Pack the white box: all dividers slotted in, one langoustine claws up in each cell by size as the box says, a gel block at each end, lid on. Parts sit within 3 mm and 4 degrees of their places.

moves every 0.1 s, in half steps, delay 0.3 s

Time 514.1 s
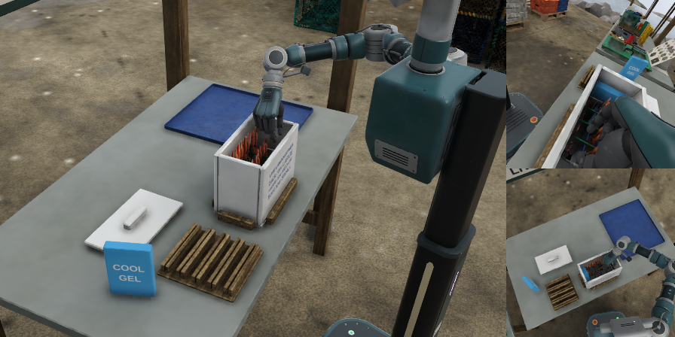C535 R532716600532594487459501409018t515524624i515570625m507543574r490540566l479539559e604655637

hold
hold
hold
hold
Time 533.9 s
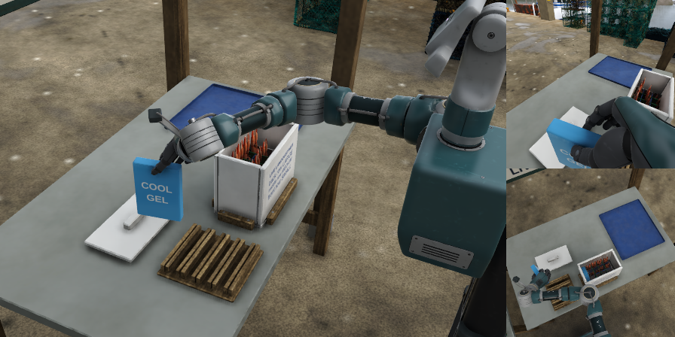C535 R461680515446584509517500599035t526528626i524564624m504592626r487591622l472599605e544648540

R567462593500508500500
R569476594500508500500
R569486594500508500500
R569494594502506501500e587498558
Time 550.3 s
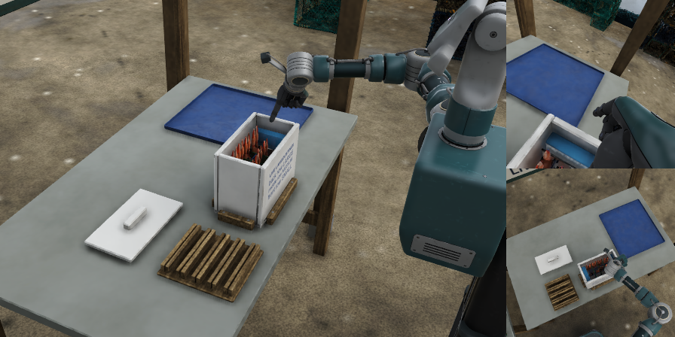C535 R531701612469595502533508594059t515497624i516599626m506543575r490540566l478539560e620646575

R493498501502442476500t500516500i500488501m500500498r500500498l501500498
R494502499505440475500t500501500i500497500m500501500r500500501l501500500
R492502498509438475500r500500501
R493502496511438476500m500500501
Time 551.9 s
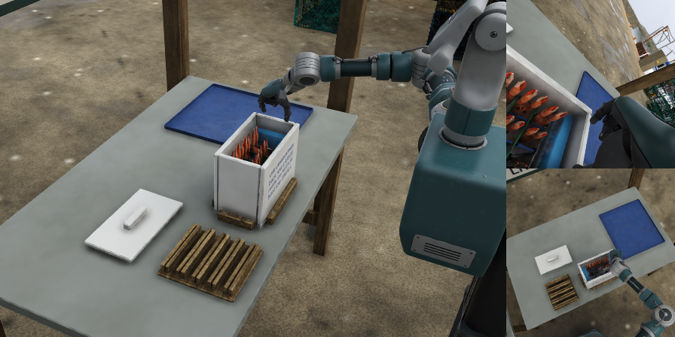C535 R528704613512597523417497555044t515506624i516588625m506544574r490540566l479539560e625644575

hold
Ri504501500m500498493r500498494l500499496
Rm500498496
R502498497
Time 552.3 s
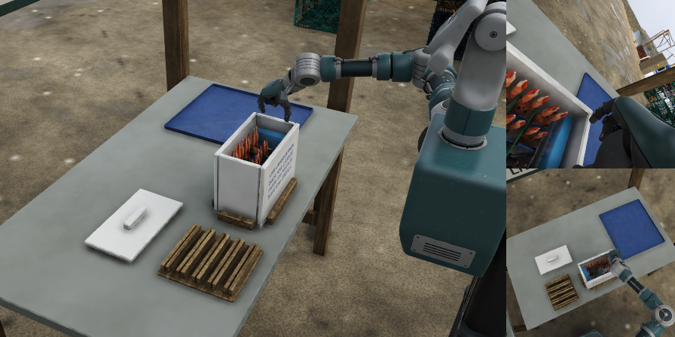C535 R528704613512597523416497555046t515505624i520589625m505542568r490539562l479538555e625644575

hold
hold
hold
hold
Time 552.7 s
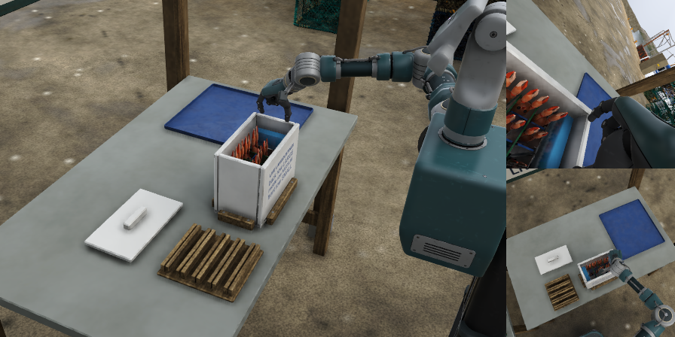C535 R528704613512597523417497555045t515504624i521589625m505540564r491538559l479538554e625644575

R500510496
R500524496
R500544496
R500554496501500503500
R500550496e493506501
R500536496
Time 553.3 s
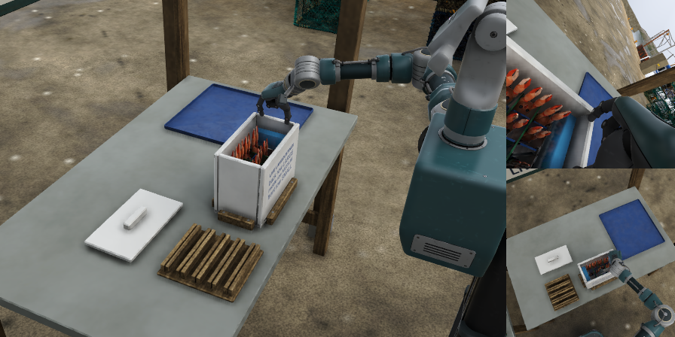C535 R528709613512597523417497555045t515504624i521589625m505540564r491538559l479538554e624645575

R499524497
R500522496
R501514498
R504514497
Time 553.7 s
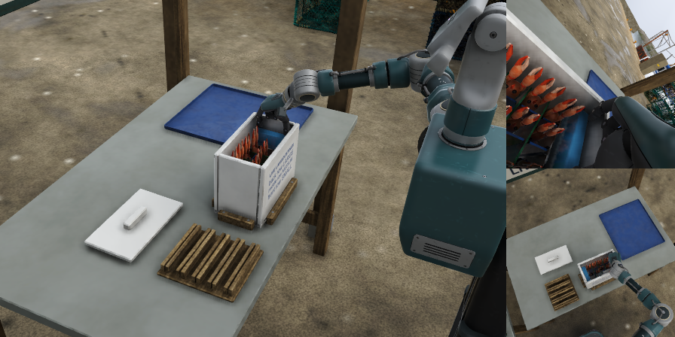C535 R528718612511597523416496555046t515504624i521589625m505540564r491538559l479538554e623647575

R509514496t503501501
R513514493t505502502
R516514493t507502502
R517514491502496501500t509500501
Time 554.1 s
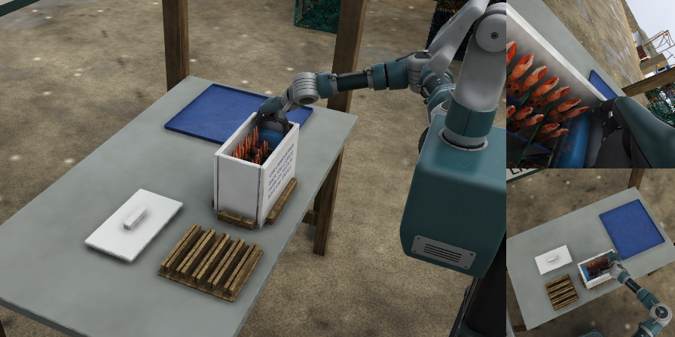C535 R528718612511597523416497555046t513504624i521589625m505540564r491538559l479538554e622647575

R514514492502492501500
R509516491502488501500t508497499
R505516491500486500500t507498498i500497500
R505516491500488500500t506499498
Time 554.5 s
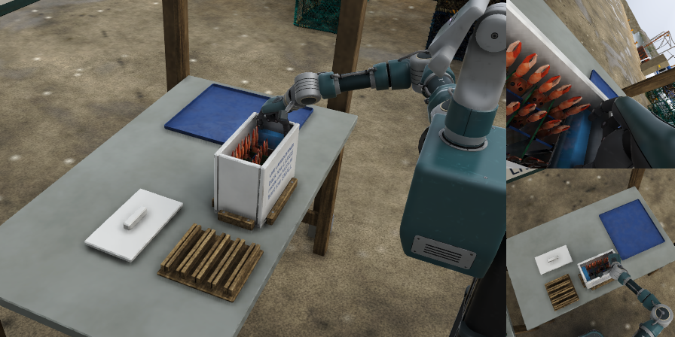C535 R529718611510597523415496553044t515507625i521591625m505540564r491538559l479538554e624646575

R506516494499492497500t505497499i500499500
R505514496500494496500t503492500i500501500
R506506497t503489500i500502500
R506496497t502485500i501503500
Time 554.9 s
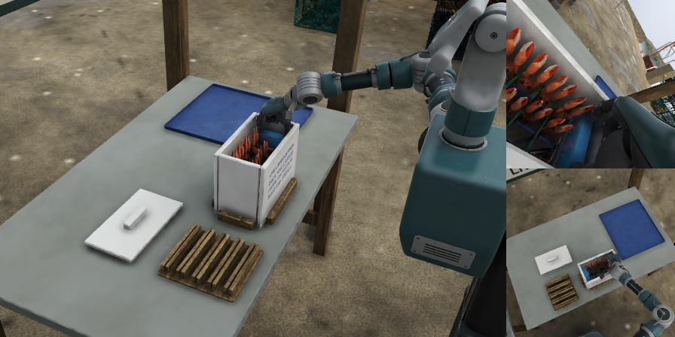C535 R529718610510597523411498546040t516509623i521588625m505540564r491538559l479538554e624646575

R505480498500502500500t502482499i502504500
R503460499t502483498
R503440499503506504500t502487498i500499500
R501436503503510504500t502493499i499498500
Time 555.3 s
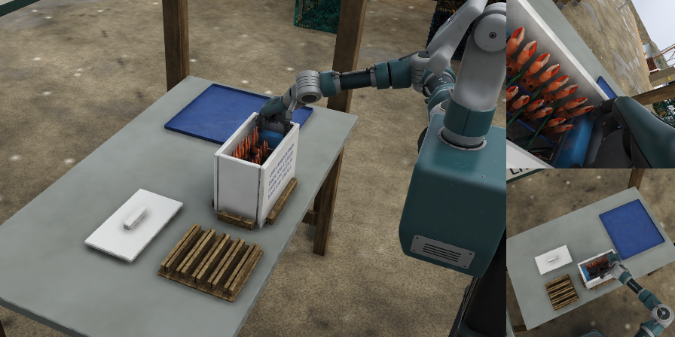C535 R528717611511597523410500545047t519503625i522591625m505540564r491538559l479538554e624646575

R501448507501514503500
R500466509500518500500t497497499
R499482506t489500499
R500494500500506500500t486502499
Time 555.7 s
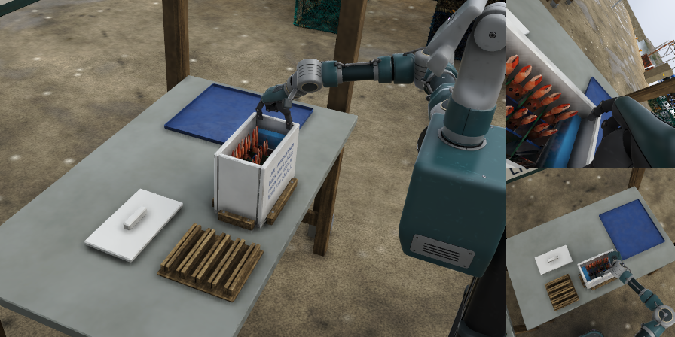C535 R528706612510597523414497550056t521494624i521590625m505540564r491538559l479538554e626644575

Rt488502499
R502498497
Rt497500500
R499496493499496502500
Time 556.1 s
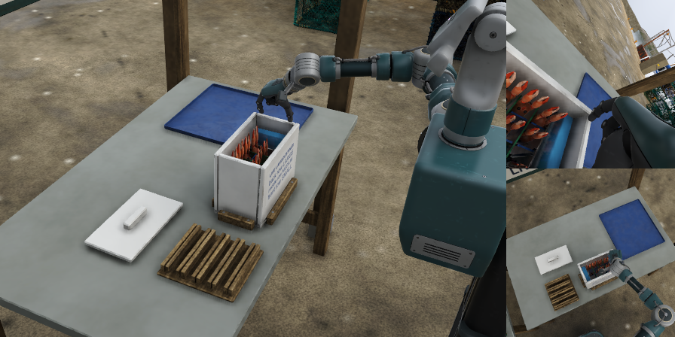C535 R528704613512597523417497555054t507496623i521590625m505540564r491538559l479538554e625644575

R495492484494490503500
R489486471488482505500
R482478458482474508500
R477476451479470509500
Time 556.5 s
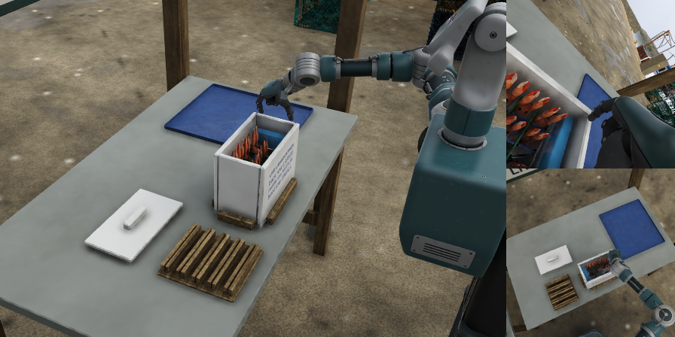C535 R528704612510597521415497553055t505495623i521590625m505540564r491538559l479538554e625644575

R476474448477468508500
R478478453478470506500
R484482463482476504500
R490490476487486502500
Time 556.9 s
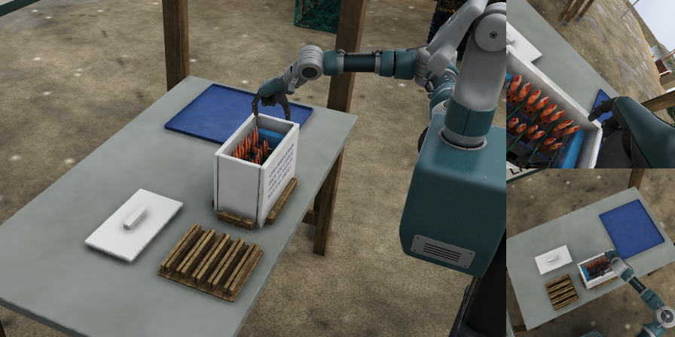C535 R523700603503600509407499536055t505495623i521590625m505540564r491538559l479538554e626643575

R496494486495494502500
hold
hold
hold
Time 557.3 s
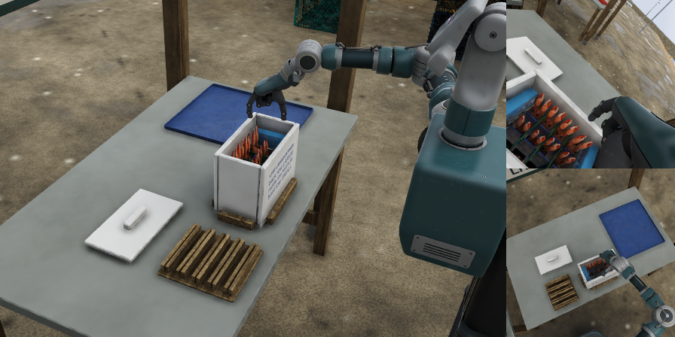C535 R520698597500600500403500525055t505495623i521590625m505540564r491538559l479538554e625643575

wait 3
R501500494 B501500499
R499498490500498500500 B502500497
R498498487 B504500495
R495498484500496500500 B505500493
R496498482 B507499492
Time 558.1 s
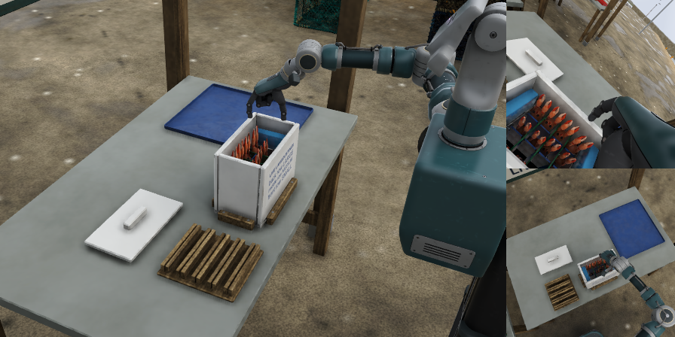C535 R521698597500600500403500525055t505495623i521590625m505540564r491538559l479538554e625643575

R494498478500496500500e497494501 B508499491
R495498476500496500500 B509500490
R492500473500494500500 B509500488
R492500470500494500500 B510500486
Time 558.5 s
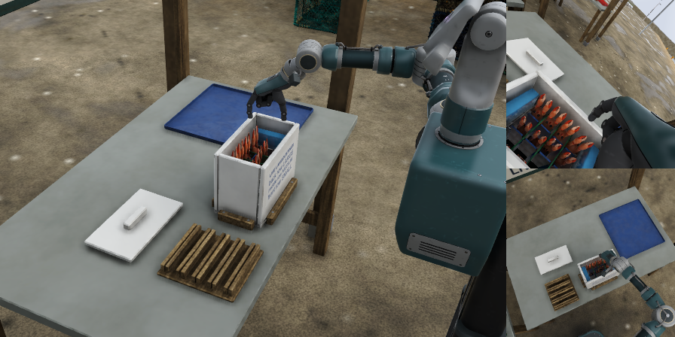C535 R521698597500600500403500525055t505495623i521590625m505540564r491538559l479538554e625643576

R491498467500494500500 B511499485
R491498467500494500500 B513500484
R488498464500494500500 B514499483
R487498461500492500500 B514500481
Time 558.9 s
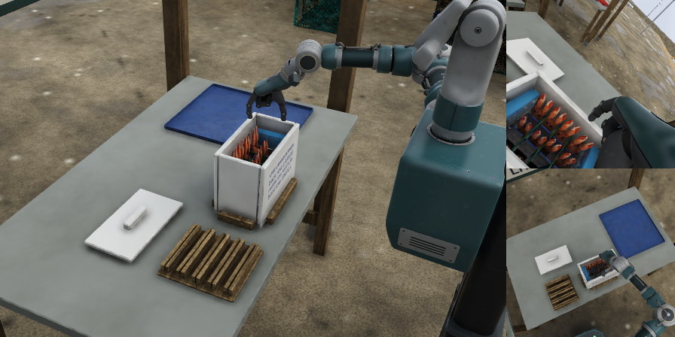C535 R520698597500600500403500524055t505495623i521590625m505540564r491538559l479538554e625643577

R488498459500492500500 B515499480
R489498457500492500500 B516500479
R488498456502492501500 B517499479
R486500455500492500500 B517499478
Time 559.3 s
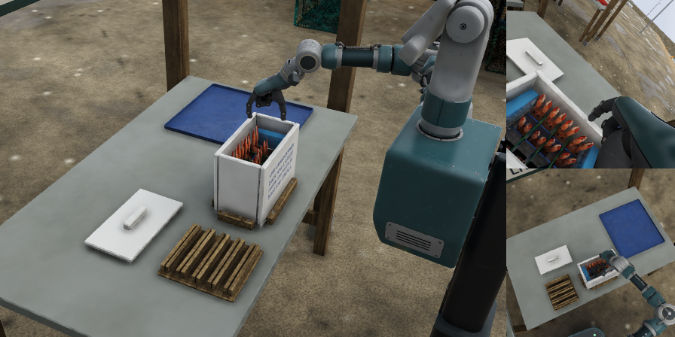C535 R520698597500600500403500524055t505495623i521590625m505540564r491538559l479538554e626643579

R487500454500490500500 B517499478
R487500454500490500500 B517499477
R486500451500490500500 B518500477
R484498450500492500500 B518499476
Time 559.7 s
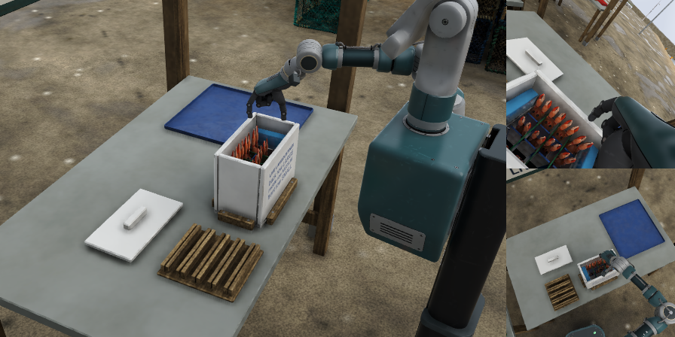C535 R520698598500600500403500525055t505495623i521590625m505540564r491538559l479538554e626643581

R483498452500490500500 B519499476
R483498452500490500500e486496504 B519499476
R487498454500490500500 B519500476
R486498451500490500500 B518500476
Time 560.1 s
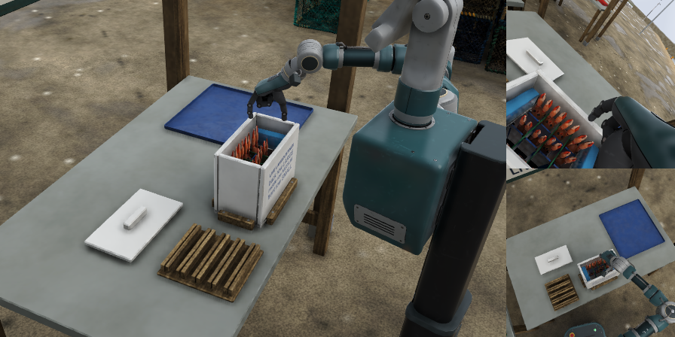C535 R521698597500600500403500525055t505495623i521590625m505540564r491538559l479538554e627644584

R486500451500490500500 B518499476
R486500451500492500500 B518499477
R486500455500492500500 B517499478
R486498455500492500500 B517499478
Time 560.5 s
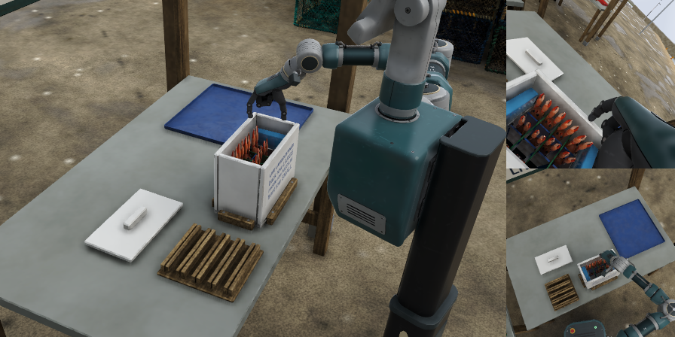C535 R521698597500600500403500524055t505495623i521590625m505540564r491538559l479538554e627644587

R486498455500492500500 B516499479
R487498458500492500500 B516499479
R487500461500492500500 B515500481
R487500461500492500500 B514500481
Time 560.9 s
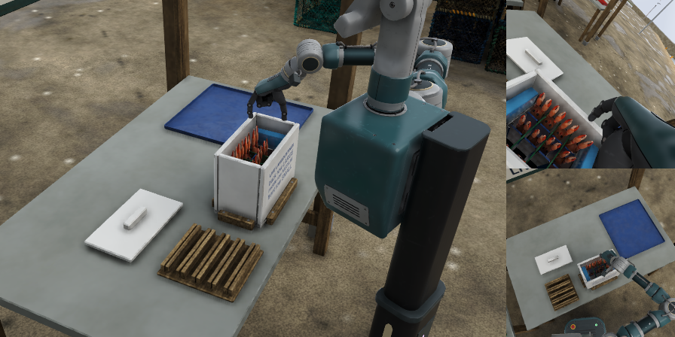C535 R521698597500600500403500525055t505495623i521590625m505540564r491538559l479538554e627644589

R488500464500492500500 B513500483
R487498465500494500500 B513499484
R492498470500494500500 B512499485
R491500472500494500500 B511499486
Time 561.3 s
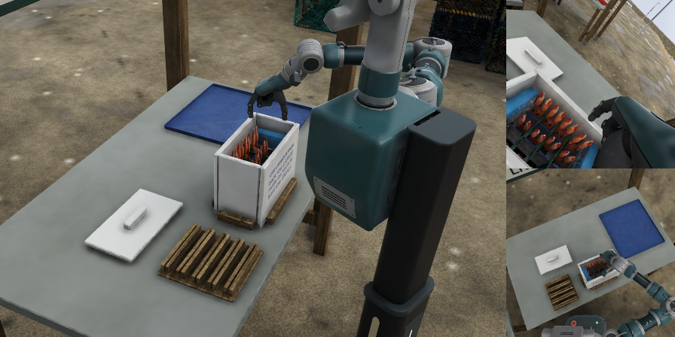C535 R521698598500600500403500525055t505495623i521590625m505540564r491538559l479538554e627645592

R492500473 B509500487
R493498476500496500500 B508500489
R494498478500496500500 B507500490
R494498483500496500500e496494503 B506500492
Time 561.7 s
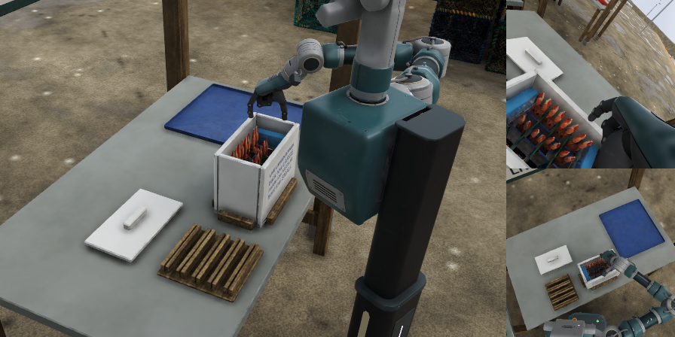C535 R521698598500600500403500525055t505495623i521590625m505540564r491538559l479538554e628646594

R494500485 B505500494
R497500489500498500500 B504500496
R499500490 B503500497
hold
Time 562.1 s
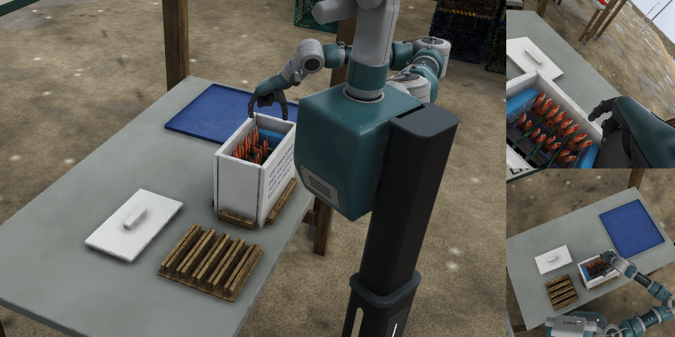C535 R521698598500600500403500525055t505495623i521590625m505540564r491538559l479538554e628645595

hold
hold
R497500494500494500500t510506501i494494500m501503510r499503507l500501505
R492500486497486501500t510512501i494488500
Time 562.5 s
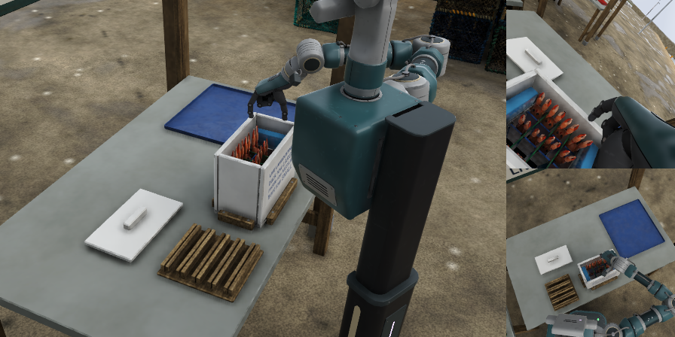C535 R521698598500600499403500525055t505495623i521590625m505540564r491538559l479538554e628645595

R483502477495472502500t508513501i496486500r500502505
R478504469493460501500t503514500i499488500
R473506462491450500500t501513500
R472506459488446500500t500512500i500495500
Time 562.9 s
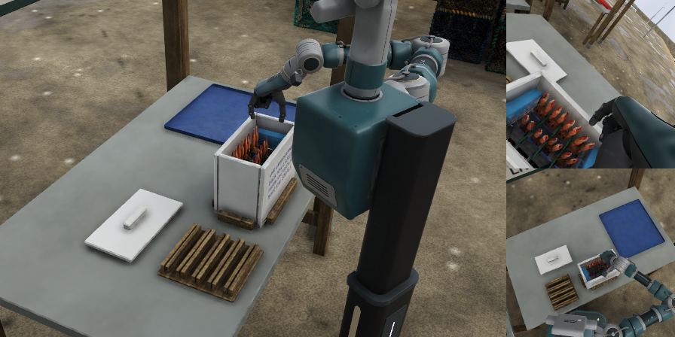C535 R520698596499600498401500516040t514506624i515579625m506543574r490540566l478539559e626646596

R471504458488446500500t500510500i500496500
R471504458489446499500t500502500i500494499
R472506457490444497500t501514497i502481495m500500498r500500498l500501498
R470508456491444495500t500502500i499500500m500501500r500500501l501500500e428516515
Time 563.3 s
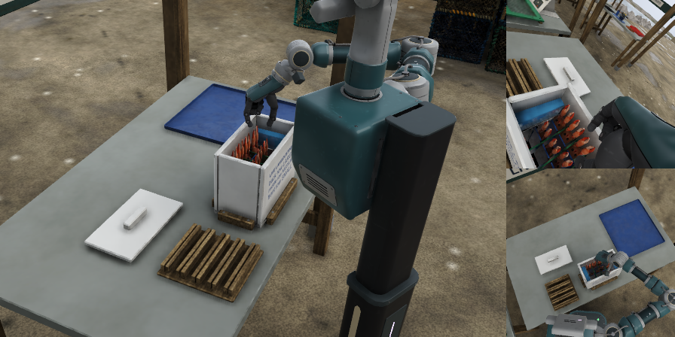C535 R514699588502600490402500480021t515521624i515571625m506543574r490540566l479539559e619648598

R469506457491446495500t500508499i500496499m500501500r499500500e424512513
R469506457491446495500t500496501i499510502m500500501r500500501l500500501e415512510
R471506458492444493500
R471506458493446492500
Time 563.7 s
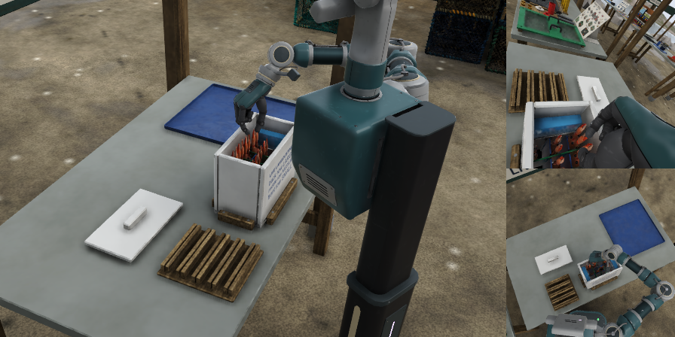C535 R509701580509599486416500445011t515528623i516563624m506544574r490540566l479539559e604651601

R471506458495448493500
R473506462495454493500
R481504469497464494500
R488502480499478497500
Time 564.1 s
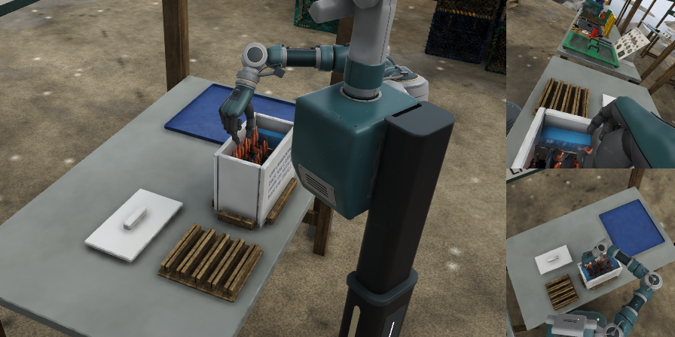C535 R503702572520597486442500418016t515525624i515569625m506543574r490540566l478539559e586654602

R496500491501490498500
hold
hold
R499500497500500500500
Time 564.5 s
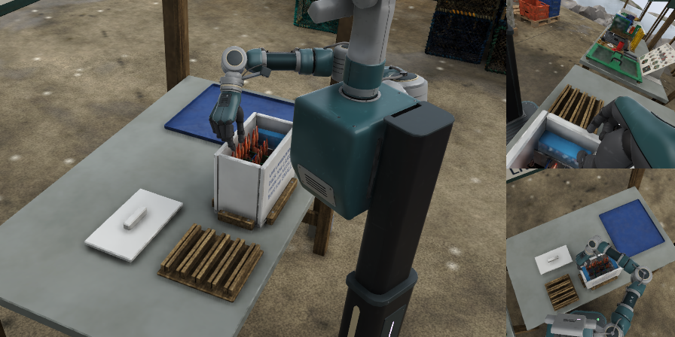C535 R500703568525596488458500409017t515525624i515569625m506543574r490540566l478539559e577655600

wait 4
R501500498
hold
hold
R499500497
hold
hold
R507502499503500506500
R516504504507500516500t500506499i500494499m500500499r500500499
R534508512514500528500t500501500i500499500m500500501r499500500e575498510
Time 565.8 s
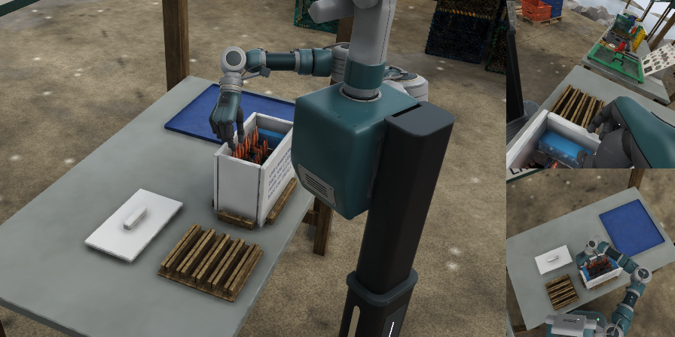C535 R500703568525596488458500409017t515525624i515569625m506543574r490540566l478539559e576655600

R548512517517502539500t500504500i500496500m500501500e602502506
R554522519521502544500t501512497i502489497m500500497r500501498l501500498e622506499
R550530517520502543500t500501500i500498500m499500500r501500500l501500500
R532546509512500527500t499495501i499505501m500500501r500500501
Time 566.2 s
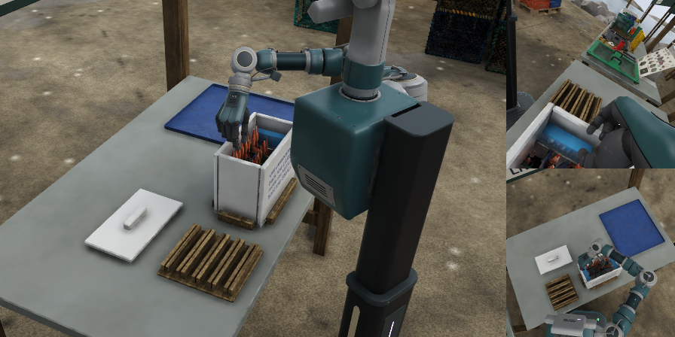C535 R506705571508600496458500409013t515527624i515567625m506543574r490540566l478539559e590655602

R511558504505500512500m500500502l500500501
R497558498
R497546498
R499534497
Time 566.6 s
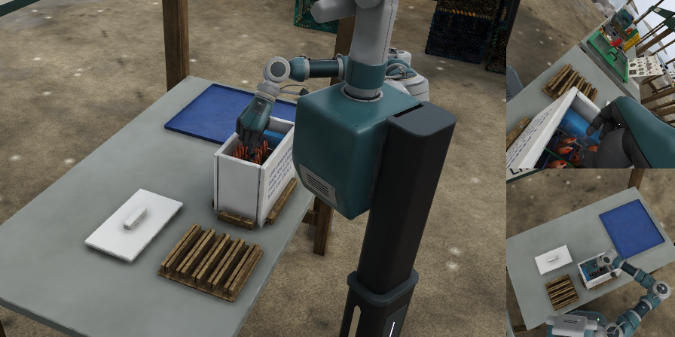C535 R512713574487599505458499409012t515528624i515566625m506544574r490540566l479539559e606659600

R502524497
R502514497
hold
hold
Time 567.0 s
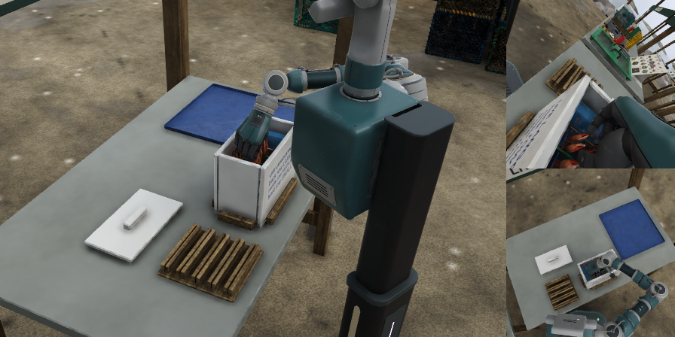C535 R512721574487599505458499409015t515526624i515568625m506543574r490540566l479539559e605662599

hold
Rt501504500i500497500
Rt501507499i501493499m500500497r500500497l500500498
hold
Rt501507498i501492498m500500497r500500497l501500497
Rm500500497r500500497
